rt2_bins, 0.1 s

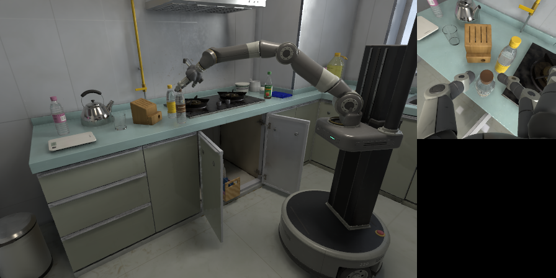R 886 -398 1036, 67 -38 -64, -47 -88 3, 48, tips 0 -37 176, 30 124 157, 0 34 178, -30 125 157. Base. Camera 859 1037 1290, -9 -92 -39, -99 11 -3

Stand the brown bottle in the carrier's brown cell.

0 128 128 127 128 128 128 192 128 128 128 128 128 128 128 127 128 128 128 128 128 128 128
